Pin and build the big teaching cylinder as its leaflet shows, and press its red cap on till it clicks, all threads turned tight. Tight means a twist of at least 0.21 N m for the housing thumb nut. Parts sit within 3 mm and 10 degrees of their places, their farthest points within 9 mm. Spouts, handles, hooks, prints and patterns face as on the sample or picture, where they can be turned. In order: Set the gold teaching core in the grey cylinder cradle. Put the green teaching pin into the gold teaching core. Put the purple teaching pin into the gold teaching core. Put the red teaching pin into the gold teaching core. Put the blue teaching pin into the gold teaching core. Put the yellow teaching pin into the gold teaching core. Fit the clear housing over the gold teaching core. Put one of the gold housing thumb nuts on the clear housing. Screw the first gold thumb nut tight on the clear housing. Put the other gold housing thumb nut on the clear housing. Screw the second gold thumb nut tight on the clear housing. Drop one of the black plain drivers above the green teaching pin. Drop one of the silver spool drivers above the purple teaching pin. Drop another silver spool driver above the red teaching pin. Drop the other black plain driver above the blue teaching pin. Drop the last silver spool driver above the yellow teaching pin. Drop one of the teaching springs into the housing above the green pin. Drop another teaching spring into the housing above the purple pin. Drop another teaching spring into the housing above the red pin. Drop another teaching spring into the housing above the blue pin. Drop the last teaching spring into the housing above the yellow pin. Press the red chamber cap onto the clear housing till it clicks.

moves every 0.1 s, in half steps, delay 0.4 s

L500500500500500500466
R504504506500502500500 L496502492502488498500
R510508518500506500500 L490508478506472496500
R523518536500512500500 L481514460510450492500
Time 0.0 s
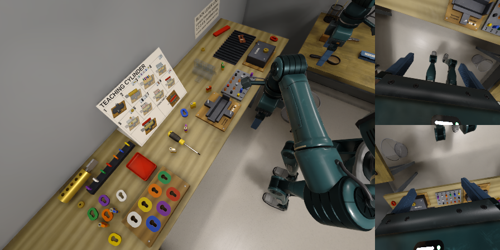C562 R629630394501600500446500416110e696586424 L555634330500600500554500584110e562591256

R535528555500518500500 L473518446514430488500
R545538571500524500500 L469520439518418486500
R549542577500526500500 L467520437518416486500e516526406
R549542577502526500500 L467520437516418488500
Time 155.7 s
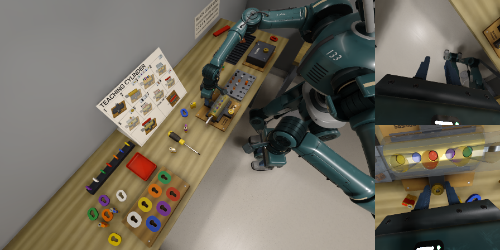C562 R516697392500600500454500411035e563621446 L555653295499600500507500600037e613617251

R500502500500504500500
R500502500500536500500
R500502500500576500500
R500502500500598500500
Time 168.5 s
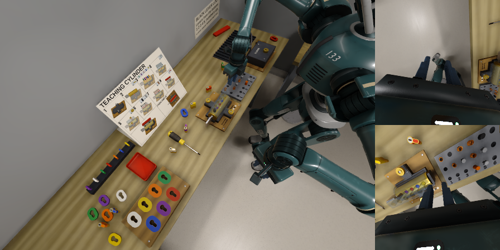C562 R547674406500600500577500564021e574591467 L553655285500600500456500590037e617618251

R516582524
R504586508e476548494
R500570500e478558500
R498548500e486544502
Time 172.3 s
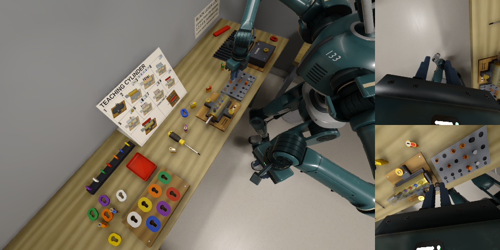C562 R547668406501600501577498564012e574591468 L553655285500600500456500590037e617618251

R459518445
R478526474
R490522494
hold
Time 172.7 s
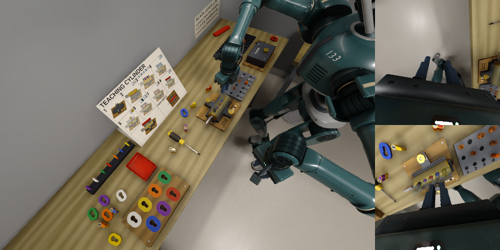C562 R532668384501600501576499565012e567596447 L553655285500600500456500590037e617618251

hold
hold
R500502500
R500506500
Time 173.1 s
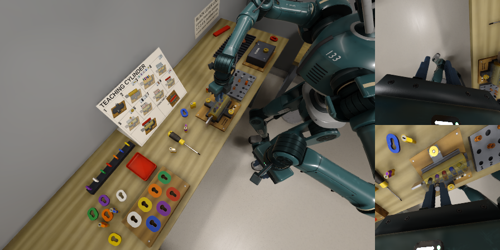C562 R526672377500600501576499565012e566601438 L553655285500600500456500590037e617618251

R500510500
R498510500
R498510500
R500510500
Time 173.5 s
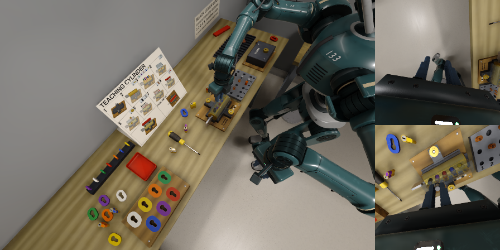C562 R526672377500600501576500565012e566601438 L553655285500600500456500590037e617618251

R500512500
R500512500
R500510500
R500510500
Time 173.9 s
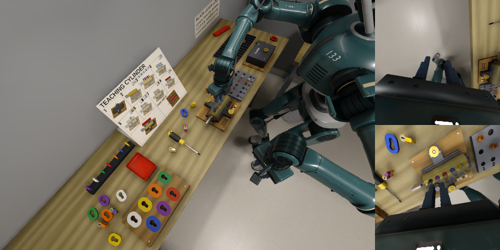C562 R525674377500600501576500565012e565602438 L553655285500600500456500590037e617618251

R500508500500500500510
R500504500500500500509
hold
hold
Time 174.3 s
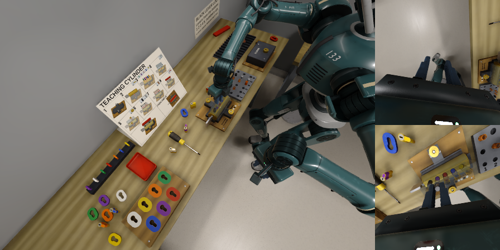C562 R525676377500600501576500565012e565603437 L553655285500600500456500590037e617618251

hold
hold
hold
hold
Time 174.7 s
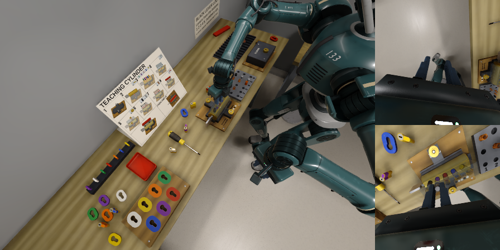C562 R526677377500600501576500565012e565604437 L553655285500600500456500590037e617618251

R506488506
R514476514
R535476537
R559488563
R573498577e522460590
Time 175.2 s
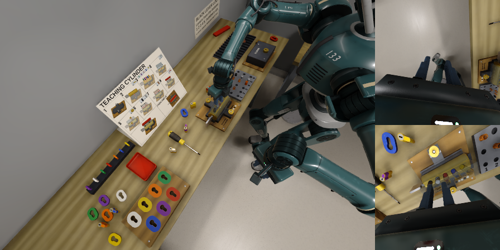C562 R526677377500600501576499565021e565604437 L553655285500600500456500590037e617618251

R578500581
R578500581
R578500581
R578500581
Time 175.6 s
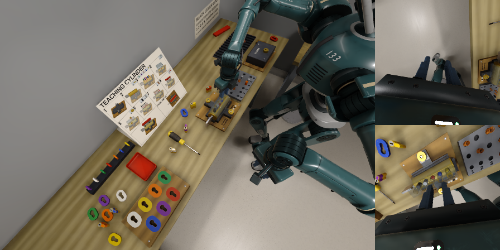C562 R533674384500600501576500565021e567598447 L553655285500600500456500590037e617618251

R578500583502502498500
R580500583
R578502581
R576506581
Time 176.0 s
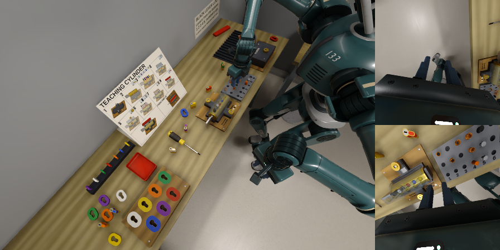C562 R551674402500600500576500565021e573592466 L553655285500600500456500590037e617619251

R573512577e561504573
R559536563
R541562543e517544538
R520580522e488566520
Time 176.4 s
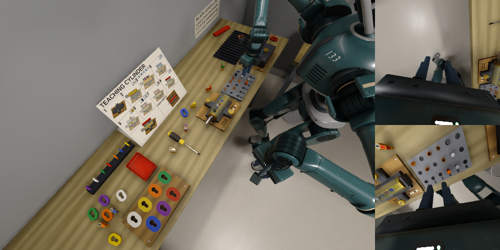C562 R568674419500600500577500564021e584590484 L553655285500600500456500590037e617619251

R506582508e476572506
R500570502e478564502
R500548500e486544500
R498524500
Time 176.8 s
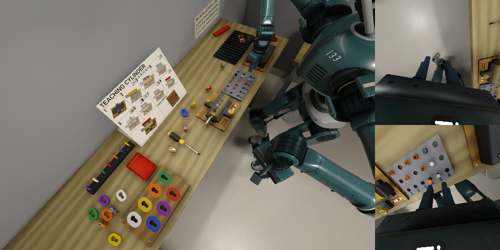C562 R579683431501600500577499564021e593594496 L553655285500600500456500590037e617618251

hold
hold
hold
R500508498
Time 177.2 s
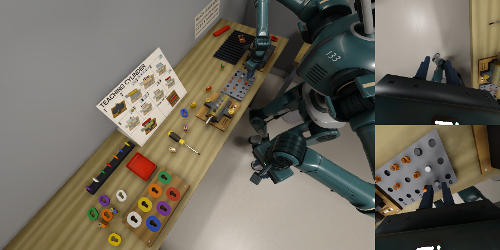C562 R580696431501600501577499564021e589607497 L553655285500600500456500590037e617619251

R500518496
R500522498498500500500
R498520500e500526502
R500516500e502526506
R500510500e502522504
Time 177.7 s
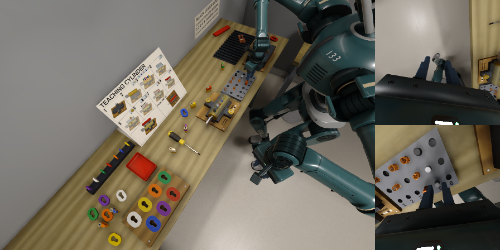C562 R580697431501600501577499564021e589608497 L553655285500600500456500590037e617618251

Re502512502
hold
hold
R500500500500500500479
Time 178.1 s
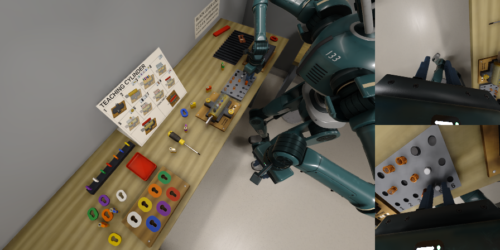C562 R580701431501600500577499564021e588613497 L553655285500600500456500590037e617619251

hold
hold
hold
hold
hold
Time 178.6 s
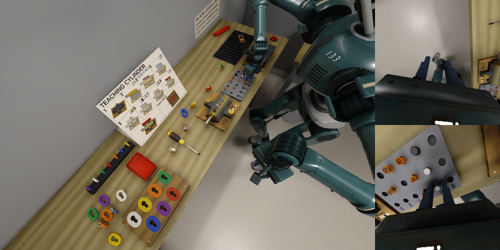C562 R580701431501600500577499564021e588614498 L553655285500600500456500590037e617619251

R500486500
R500468500
R500440500
R500414500
R500396500e528444509
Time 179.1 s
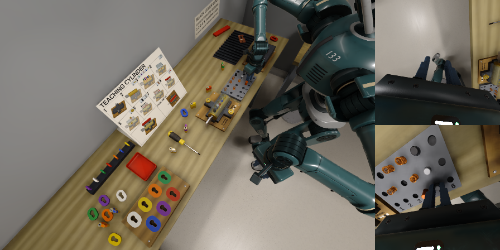C562 R580701431501600500577499564012e588614498 L553655285500600500456500590037e617619251

R496392494e524440504
R478404474
R453428451
R431456431
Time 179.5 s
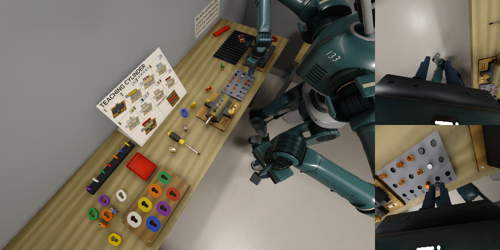C562 R579687431500600500577500564012e592608500 L553655285500600500456500590037e617619251

R423484421500498500500
R420500417
R418502416
R418502416
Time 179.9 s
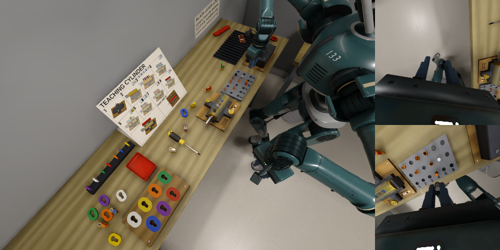C562 R572669424501600500577499564012e592597496 L553655285500600500456500590037e617618251

R416500416
R416500418e460508405
R416502418
R421504423500500502500
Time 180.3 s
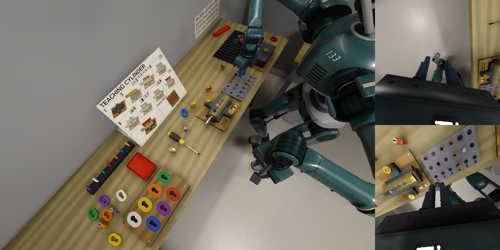C562 R555668407501600501576499565012e578596479 L553655285500600500456500590037e617618251

R431508431
R451518453
R476526478
R490522494
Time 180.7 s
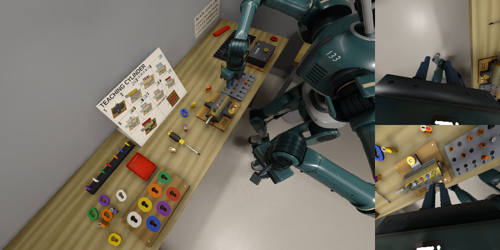C562 R540668392501600501576499565012e569598459 L553655285500600500456500590037e617618251

R496510500
hold
hold
hold
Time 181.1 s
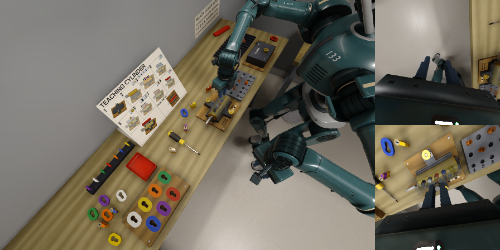C562 R530671381501600501576499565012e565603446 L553655285500600500456500590037e617618251

R498502502
R498506502
R498510502
R498510502
R498510502
R500510500
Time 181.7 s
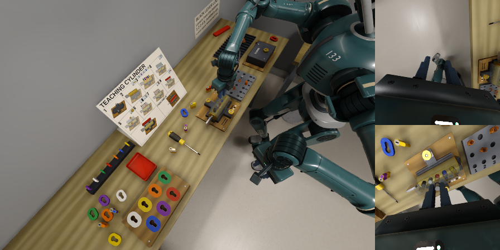C562 R529672382500600501576499565012e565603446 L553655285500600500456500590037e617618251

R500512500
R500516502
R500512500
R500510500500500500510
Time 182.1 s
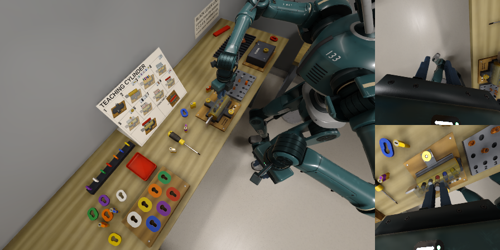C562 R529674382500600501576499565012e565604446 L553655285500600500456500590037e617618251

R500506500500500500509
hold
hold
hold
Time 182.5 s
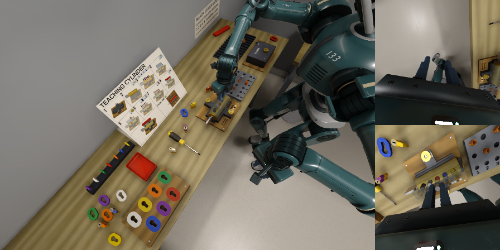C562 R529676382500600501576499565012e565606446 L553655285500600500456500590037e617618251

hold
R502488504
R506476514
R521478542
R535490569
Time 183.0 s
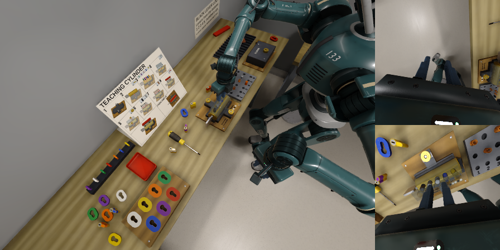C562 R529677382500600501576499565021e565606446 L553655285500600500456500590037e617618251

R544498587
R548500595
R550500595
R548500593
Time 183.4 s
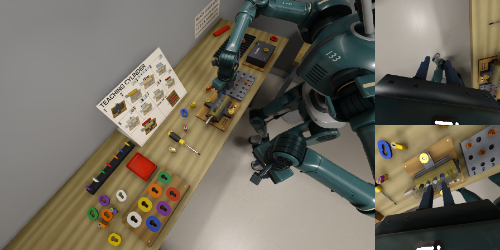C562 R531674386500600501576499565021e566603450 L553655285500600500456500590037e617618251

R548500593
R548500593e556492585
R550502595
R548502593
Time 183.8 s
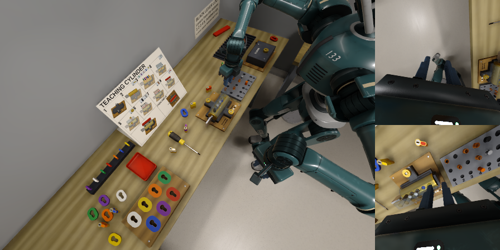C562 R541674404500600500576500565021e572601470 L553655285500600500456500590037e617618251

R546510593
R544522585
R531544561
R519566538
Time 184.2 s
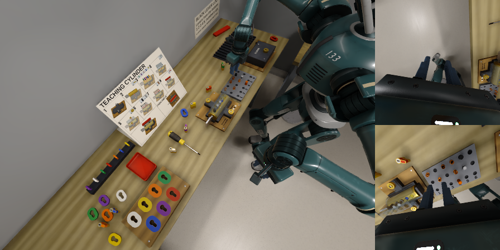C562 R552674424500600500576500565021e584600489 L553655285500600500456500590037e617619251

R508580518e498530506
R502580506500502500500e484526492
R498562500
R498542500
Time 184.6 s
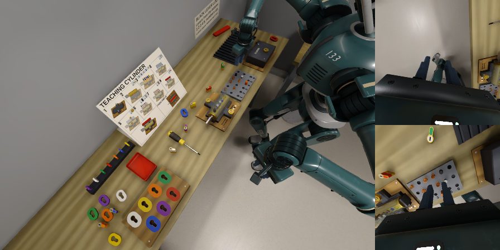C562 R561678441500600500576500565021e597605503 L553655285500600500456500590037e617619251

R498520500
R500506498
R500500498
hold
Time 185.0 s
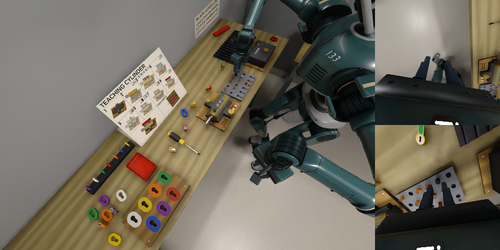C562 R562693443501600500577499564021e596610503 L553655285500600500456500590037e617619251

hold
R502502500
R504504500
R504508500
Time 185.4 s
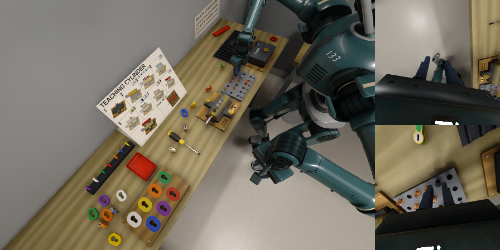C562 R562697443501600500577499564021e595612503 L553655285500600500456500590037e617619251

R502512500
R500516500
R500518500
R500516500
R500510500
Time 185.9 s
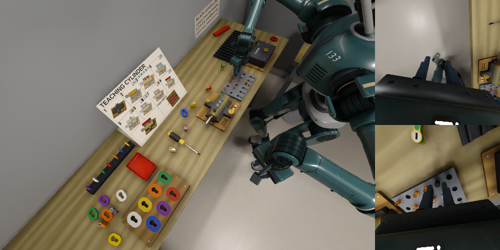C562 R563698443501600500577499564021e595612503 L553655285500600500456500590037e617619251

hold
hold
R500500500500500500479
hold
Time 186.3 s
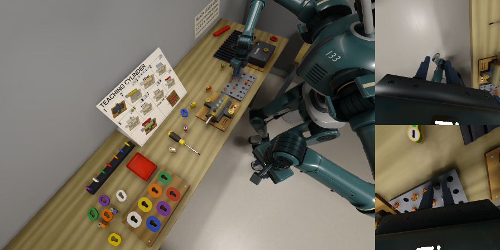C562 R563701443501600500577499564021e594614503 L553655285500600500456500590037e617619251

hold
hold
hold
hold
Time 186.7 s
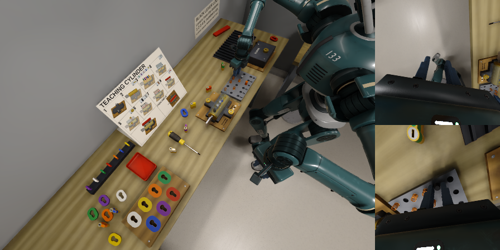C562 R563701443501600500577499564014e594614502 L553655285500600500456500590037e617619251

R500488500
R500470500
R500444500
R500424500
R500406500e522456508
R500398496
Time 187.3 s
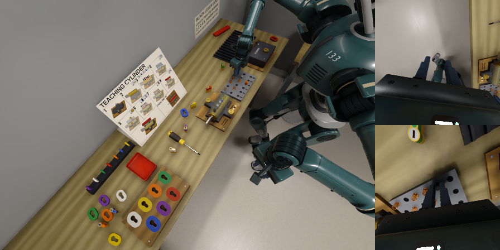C562 R563700443501600500577499564012e594614503 L553655285500600500456500590037e617619251

R490402478502500498500
R477418454
R465450429
R456480411e429472425
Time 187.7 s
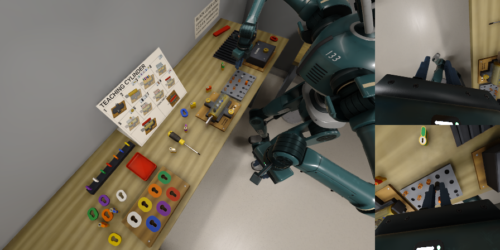C562 R562686443500600500577500564012e598607504 L553655285500600500456500590037e617618251

R452496403
R448500403
R450502403
R450502403
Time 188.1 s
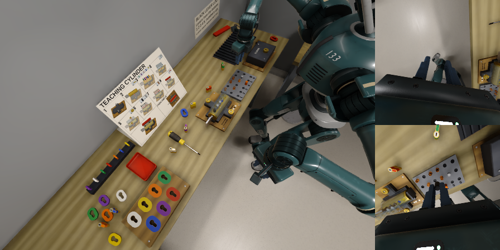C562 R557668432501600501577498564012e593599498 L553655285500600500456500590037e617618251

R450500401500498502500
R450500405
R454504411
R459508421
